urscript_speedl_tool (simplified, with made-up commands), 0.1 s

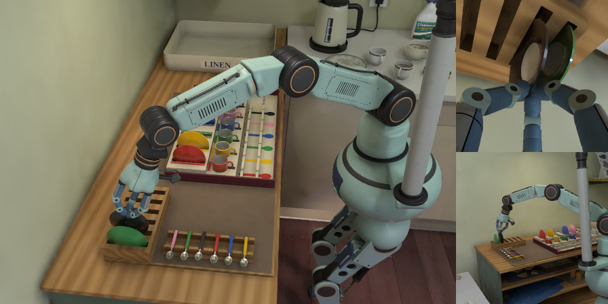R -253 801 751, -39 91 -17, -12 -23 -97, 1, tips 0 -11 146, 6 4 145, -5 4 145. Base. Camera 940, 0 63 78, 100 0 0

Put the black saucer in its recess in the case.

speedl(in_tool([-0.064, 0.034, -0.184, 0.00, 0.00, 0.00]), a=5)
rq_move(255)
set_thumb([0.000, 0.000, 0.000])
set_index([0.000, 0.000, 0.000])
set_middle([0.000, 0.000, 0.000])
set_base([0.000, 0.000, 0.00])
